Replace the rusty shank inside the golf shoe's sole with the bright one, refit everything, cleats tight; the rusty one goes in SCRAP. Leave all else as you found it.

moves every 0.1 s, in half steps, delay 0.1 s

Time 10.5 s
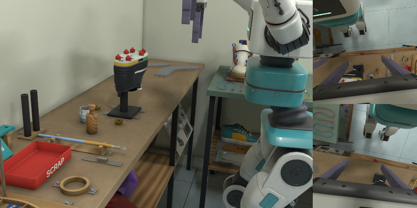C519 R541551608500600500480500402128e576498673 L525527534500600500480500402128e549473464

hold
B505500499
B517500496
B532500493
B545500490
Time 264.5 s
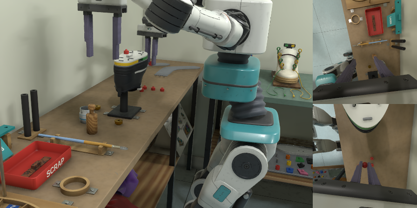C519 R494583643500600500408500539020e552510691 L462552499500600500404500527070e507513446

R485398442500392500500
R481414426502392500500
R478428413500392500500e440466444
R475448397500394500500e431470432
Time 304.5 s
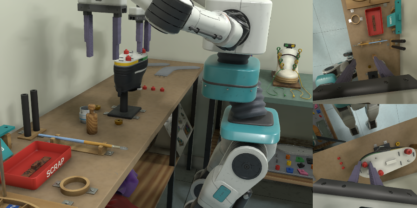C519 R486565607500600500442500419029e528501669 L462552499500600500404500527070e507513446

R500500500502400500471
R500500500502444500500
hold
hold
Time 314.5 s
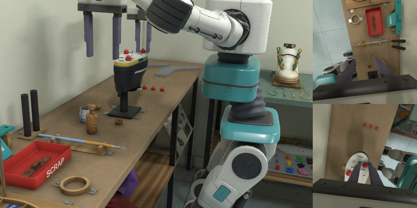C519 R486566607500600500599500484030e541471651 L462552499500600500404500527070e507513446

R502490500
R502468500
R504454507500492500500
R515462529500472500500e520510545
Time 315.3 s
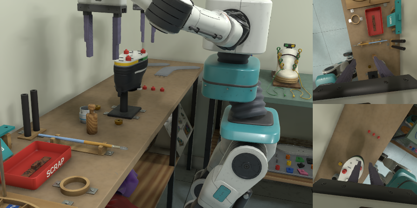C519 R492557619500600500598500518030e549474666 L462552499500600500404500527070e507513446

R553522609502410498500e564582600
R547552600502402498500e554590586
R538580586502396500500e548586567
R529602565502394500500e536578549
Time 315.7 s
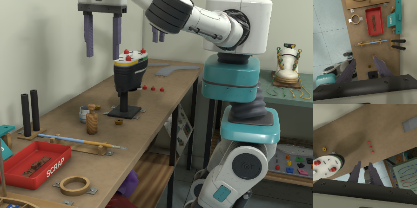C519 R503562642500600499565501576030e564491687 L462552499500600500404500527070e507513446

R522616544502396500500e519582539
R515622529502402500500
R511624520500408500500
R507624513500414500500e493564514
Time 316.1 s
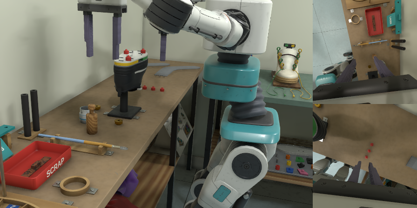C519 R508586653500600500494500600030e569508696 L462552499500600500404500527070e507513446

R504614507500424500500e488554509
R501588504500442502500e486540503
R500556502500462502500e495534503
R500526500498482502500e498518500
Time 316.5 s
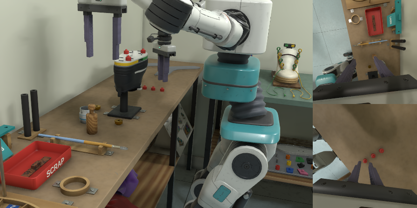C519 R509610655501600500442500581030e566519698 L462552499500600500404500527070e507513446

Re502506500
R498498500500500500500
hold
hold
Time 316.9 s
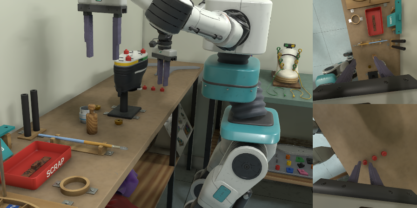C519 R509614655500600500435500576030e566522698 L462552499500600500404500527070e507513446

R500514500
R500528500
R500534500
R500530500500500500470
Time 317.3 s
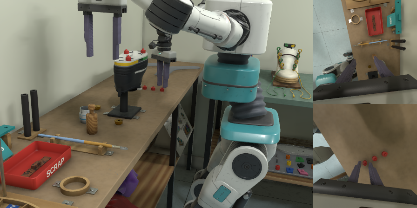C519 R509616655500600500435500576030e565523698 L462552499500600500404500527070e507513446

R500516500
hold
R500500500
hold
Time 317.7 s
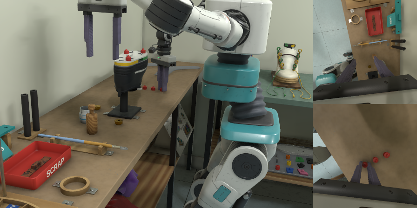C519 R509620655500600500435500576020e564524698 L462552499500600500404500527070e507513446

hold
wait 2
R500478500
R500454500500496500500
R500426498500478500500
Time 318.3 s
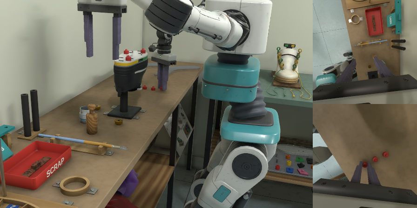C519 R509617655500600500435500576020e564523698 L462552499500600500404500527070e507513446

R497404495500454500500
R493384489500434500500e509458496
R492374481502422498500
R485372469502416498500
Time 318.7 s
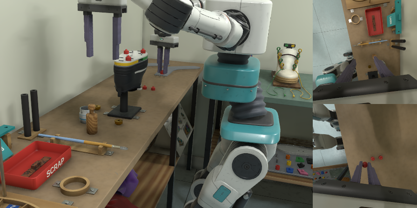C519 R508595654499600500411499546020e568517698 L462552499500600500404500527070e507513446

R478376456500410498500
R470386439500406498500
R462398424500404498500e431438456
R453416408500404500500
